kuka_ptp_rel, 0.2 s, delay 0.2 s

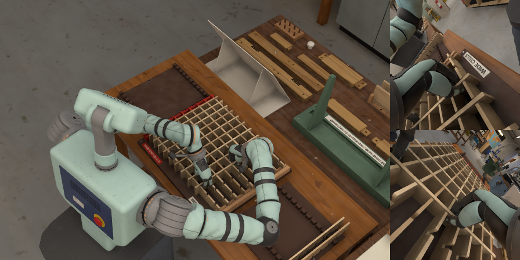R joints 48 53 -37 102 112 -82 -12, 476 -158 45, -1 1 -100, 19 98 0, 2, tips 13 31 104, 18 45 106, 4 45 105. L joints 60 13 -55 104 91 -90 12, 328 -130 45, 1 0 -100, 20 98 0, 2, tips 13 -31 105, 18 -45 105, 3 -45 106. Torso joints 249. Base. Camera -418 -753 1585, 46 41 -78, 66 -75 0

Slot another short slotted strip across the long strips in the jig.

R: PTP_REL {A1 0.27, A2 0.44, A3 0.06, A4 0.56, A5 0.37, A6 -0.16, A7 0.54}
R: GRIP(8.3)
R: SET_thumb({thumb_x -0.4, thumb_y -2.3, thumb_z 0.3})
R: SET_index({index_x 0.1, index_y 4.5, index_z 1.1})
R: SET_middle({middle_x 0.0, middle_y 2.7, middle_z 0.4})
L: PTP_REL {A1 0.66, A2 0.16, A3 0.15, A4 0.44, A5 0.57, A6 -0.31, A7 0.76}
L: GRIP(7.1)
L: SET_thumb({thumb_x 0.2, thumb_y 2.2, thumb_z 0.2})
L: SET_index({index_x -0.2, index_y -1.6, index_z -0.5})
L: SET_middle({middle_x -0.1, middle_y -1.3, middle_z 0.0})
